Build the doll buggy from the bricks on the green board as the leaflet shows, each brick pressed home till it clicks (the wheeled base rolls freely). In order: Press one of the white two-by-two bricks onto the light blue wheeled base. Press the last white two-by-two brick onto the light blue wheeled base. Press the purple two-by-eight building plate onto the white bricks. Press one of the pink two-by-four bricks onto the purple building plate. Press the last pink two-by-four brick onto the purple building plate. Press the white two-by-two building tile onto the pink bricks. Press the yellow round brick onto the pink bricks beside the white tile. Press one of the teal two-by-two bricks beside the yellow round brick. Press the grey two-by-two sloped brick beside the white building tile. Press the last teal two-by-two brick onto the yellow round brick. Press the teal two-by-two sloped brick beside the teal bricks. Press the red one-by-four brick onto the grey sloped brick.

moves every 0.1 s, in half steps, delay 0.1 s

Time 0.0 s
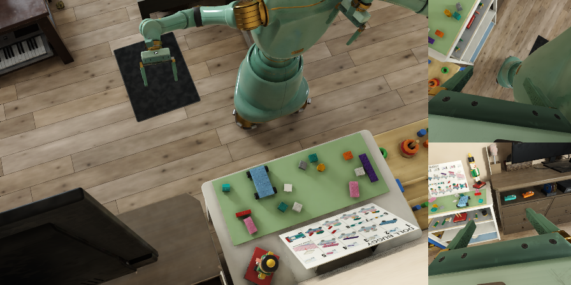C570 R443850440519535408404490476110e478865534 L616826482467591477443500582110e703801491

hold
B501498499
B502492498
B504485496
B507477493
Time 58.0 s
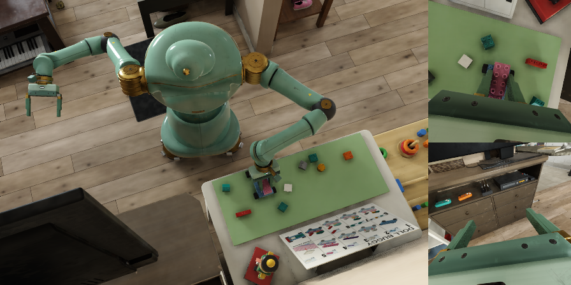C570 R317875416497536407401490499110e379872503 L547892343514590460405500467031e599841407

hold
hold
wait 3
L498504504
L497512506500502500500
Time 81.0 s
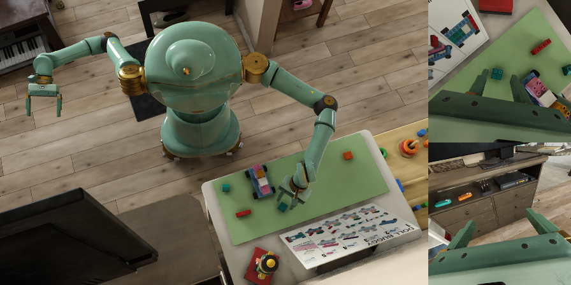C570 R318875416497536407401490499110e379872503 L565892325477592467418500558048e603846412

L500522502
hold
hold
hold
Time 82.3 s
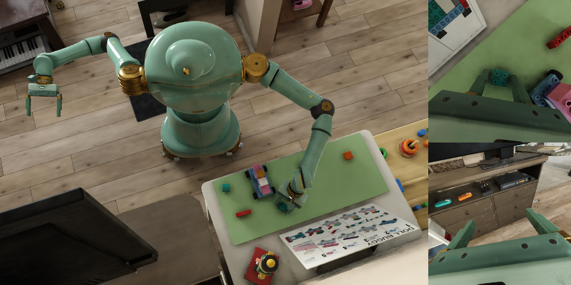C570 R317875416497536407401490499110e379872503 L565908325477592468419500558048e602853411

hold
L500498500500500500460
L500498500500500500460
L500500500500500500463
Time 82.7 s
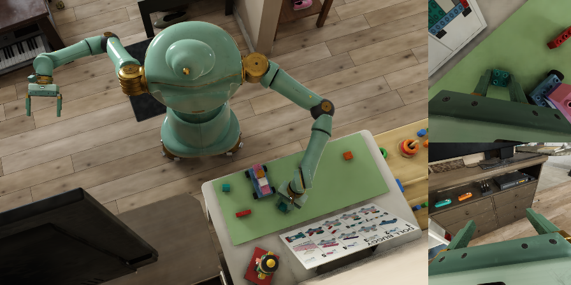C570 R317875416497536407401490499110e379872503 L565908325477592468419500558031e602853411

hold
hold
L498498502
hold
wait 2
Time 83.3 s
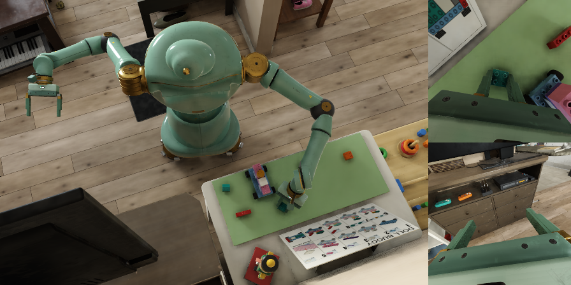C570 R317875416497536407401490499110e379872503 L565908325477592468419500558031e602853411

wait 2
L500472500
L500442500
L498418504500498500500
L495408509500494500500
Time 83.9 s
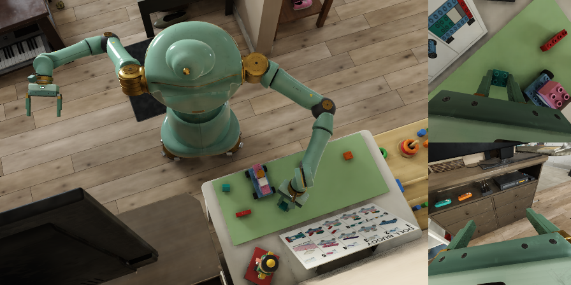C570 R317875416497536407401490499110e379872503 L565900325477592468419500558031e602850411

L486408522500484500500
L478420535500476500500
L469444544500470500500
L467466548500466500500e510478517
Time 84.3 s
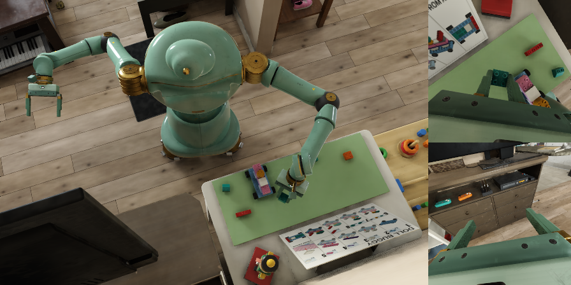C570 R317875416497535407401490499110e380872503 L561882331481592464411500546031e604843414

L465480550500464500500
L468486552502464500500
L466492552502466500500
L466496552500466500500
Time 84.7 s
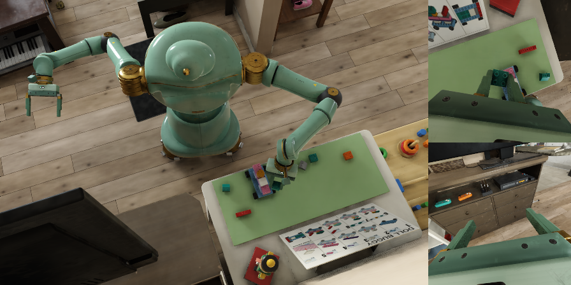C570 R317875416497535407401490499110e380872503 L554877342492592461402500521031e606839417

L466498552500466500500
L468498552500464500500
L468500552500464500500
L465504550502466500500
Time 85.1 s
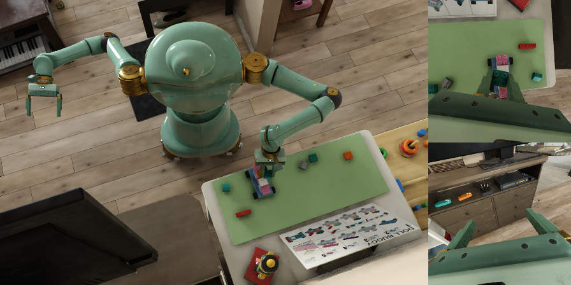C570 R317875416497536407401490499110e380872503 L547877353502591459400500495031e605838416

L467508550502468500500
L471512546502470500500
L481524530500480500500
L491536513500490500500
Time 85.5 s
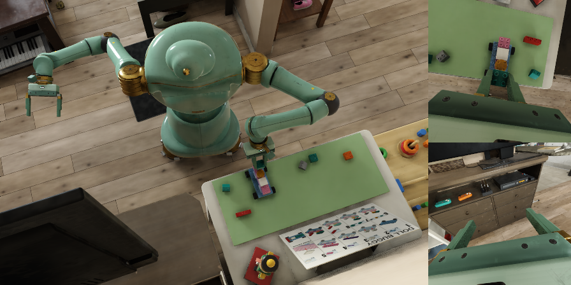C570 R317875416497536407401490499110e380872503 L540879363512592462404500472031e602837410

L498538502
L500530498
L502516498
L502506500
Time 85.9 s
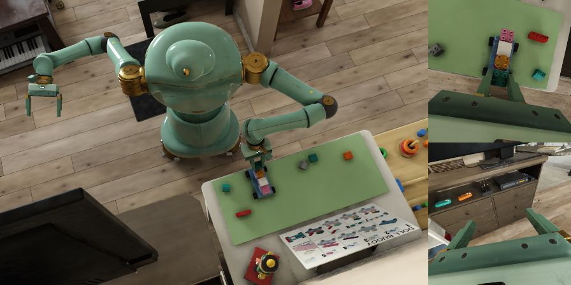C570 R317875416497536407401490499110e379872503 L540887364513592462405500469031e601840409

hold
hold
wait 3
L500506496
L499512494
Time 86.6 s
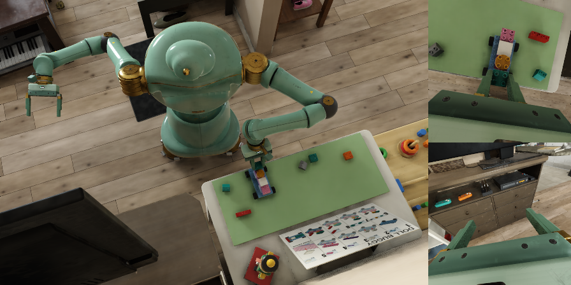C570 R317875416497536407401490499110e379872503 L540887363513592462405500469031e601841409

L502516496
L502518500
L500516500502500502500
hold
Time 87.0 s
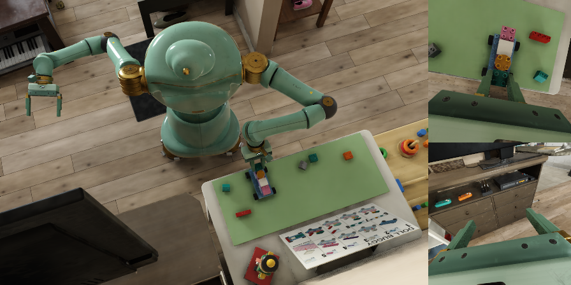C570 R317875416497535407401490499110e379872503 L540889363513591461405500469031e601842409

L500502500
L500494500
L500492500
L500492502
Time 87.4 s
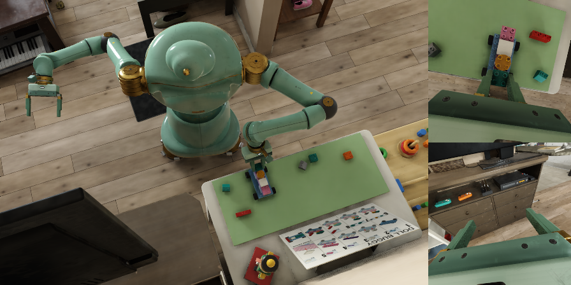C570 R317875416497536407401490499110e379872503 L540889362512592463405500469031e601842409

hold
L500496500
hold
L500498500
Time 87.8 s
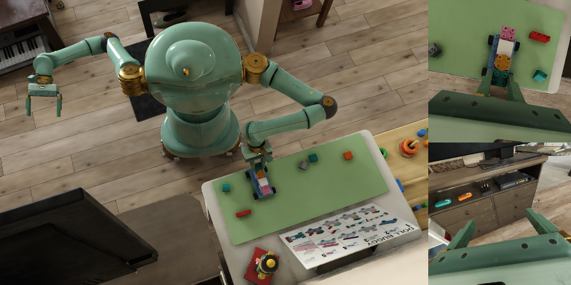C570 R317875416497536407401490499110e379872503 L540888362512592463405500469031e601841409

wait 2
L500512502
L500524502
L500518500500500502500
L500518500504500502500
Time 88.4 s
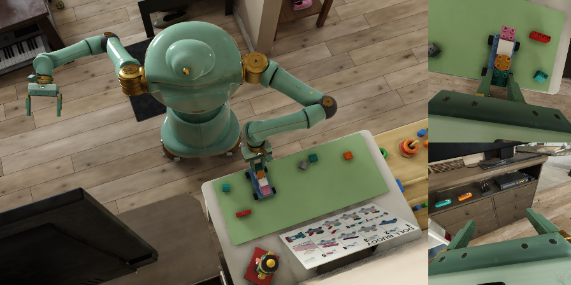C570 R317875416497535407401490499110e379872503 L540889363512591461405500469031e601842409

L500510498
L500502500502500500512
L500500500
hold
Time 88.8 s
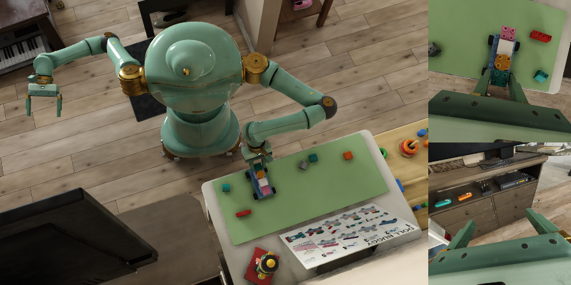C570 R317875416497536407401490499110e379872503 L540889362512592463405500469043e601842409

hold
hold
hold
L502470500500502500500
L504442502500506500500
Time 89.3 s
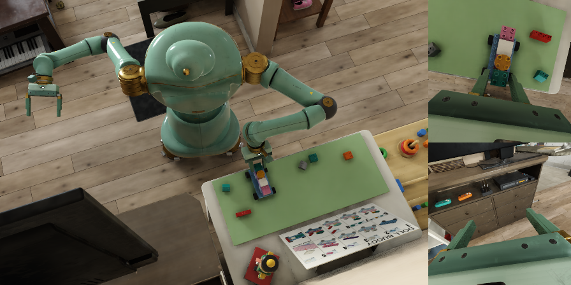C570 R317875416497536407401490499110e379872503 L540889363512592463405500469043e601842409

L512444503500518500500
L520460502500530500500
L526478501500534500500
L527490503500536500505
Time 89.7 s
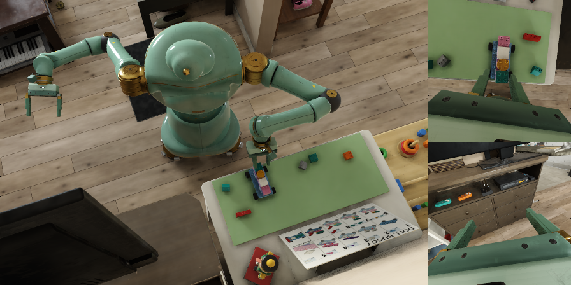C570 R317875416497535407401490499110e379872503 L543878363506592461401500485043e604838414

L527498503500536502500
L527504505500536502500
L527506505500538500500
L527504503500536500500
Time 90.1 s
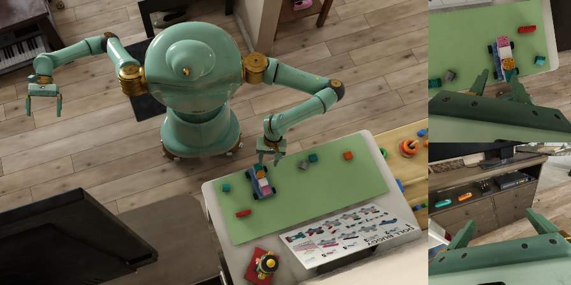C570 R317875416497535407401490499110e379872503 L549878364494592461401499513048e609840426

L527506503500536500500
L527508505500536500500
L527508507500536500500
L527508507500536500500
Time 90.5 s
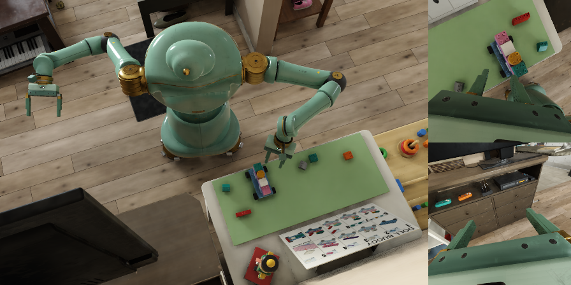C570 R317875416497535407401490499110e379872503 L555880364484592464408500539048e612841435

L527508505500536500500
L527508505500538500500
L527510505500538500500
L527510507502536500500
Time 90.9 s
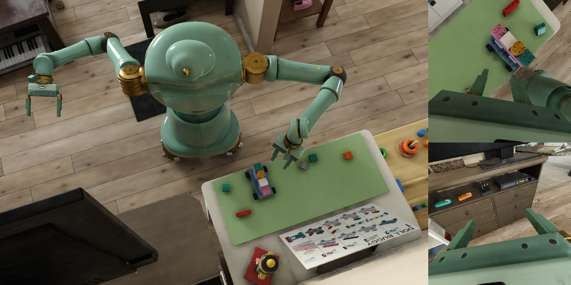C570 R317875416497535407401490499110e379872503 L561882365475592470423500564048e614842442

L529510507502536500500
L529510507500536500500
L527510507500536500500
L527510507500536500500
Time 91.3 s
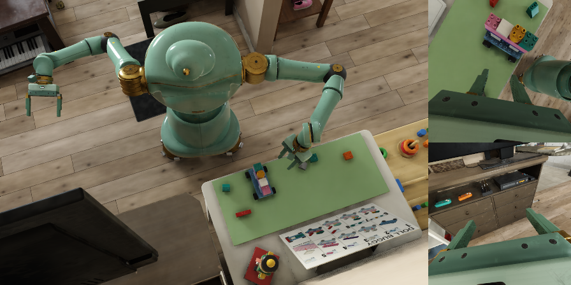C570 R317875416497535407401490499110e379872503 L567884367468592478443500582048e614843445

L529510507500538500500
L529510507500538500500
L529510507500536500500
L529512507500536500500
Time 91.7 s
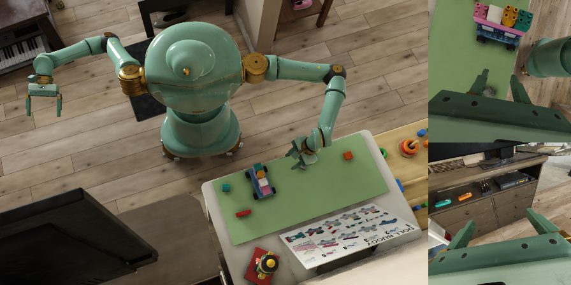C570 R317875416497535407401490499110e379872503 L573886368463592488468500595048e614843445

L529512507500536500500
L529512507500538500500e499494488
L529512509500538500500
L531510507500536500500
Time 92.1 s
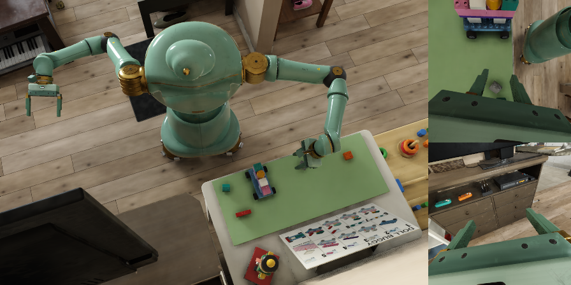C570 R317875416497535407401490499110e379872503 L580889370460592498496500600048e614843442

L531514507500536500500
L529514507500536498500
L527516507500532498500
L523518505500526500500
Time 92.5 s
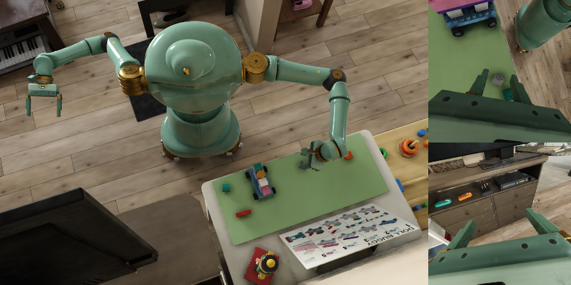C570 R318875416497535407401490499110e379872503 L586892371462592509523500597048e613843439

L515524504500516500500
L506528501
L500518502500502498500
L500506502
